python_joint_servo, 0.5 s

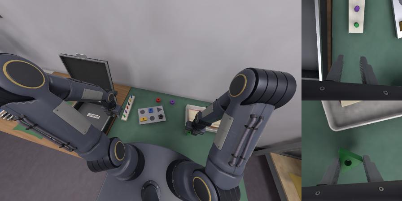R joints -23 43 -30 129 1 11 5, 338 -199 856, 0 0 -100, -10 -99 0, 43. L joints 22 11 -1 131 -33 35 4, 298 325 947, 0 0 -100, -1 -100 0, 30. Torso joints 573. Base. Head 14 54. Camera 43 18 1576, 57 14 -81, 24 -97 0
right.servo_j([-0.400, 0.756, -0.523, 2.255, 0.021, 0.200, 0.087])
right.gripper.move(0.043)
left.servo_j([0.384, 0.190, -0.013, 2.283, -0.580, 0.612, 0.063])
left.gripper.move(0.030)
torso.move(0.573)
base.move(0.000, 0.000, 0.000)
head.move(0.243, 0.948)

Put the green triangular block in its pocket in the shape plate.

right.servo_j([-0.564, 0.813, -0.489, 2.096, 0.023, 0.367, 0.137])
right.gripper.move(0.033)
head.move(0.244, 0.946)
